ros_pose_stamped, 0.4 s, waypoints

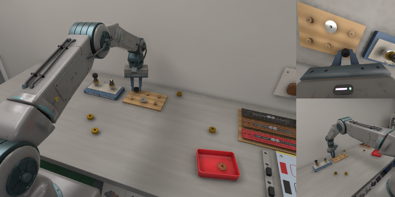R 751 11 856, -1 -1 -100, -38 93 -1, 24. Base. Camera -73 -326 1435, 77 26 -58, 33 -94 3
pose: {position: {x: 0.7506, y: 0.0110, z: 0.8560}, orientation: {x: 0.192, y: -0.981, z: 0.003, w: 0.004}}
gripper: {position: 0.0245}
base: {forward: 0.0000, left: 0.0000, turn_left: 0.000}

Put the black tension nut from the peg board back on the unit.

pose: {position: {x: 0.7496, y: 0.0126, z: 0.8973}, orientation: {x: 0.193, y: -0.981, z: 0.004, w: 0.003}}
gripper: {position: 0.0190}
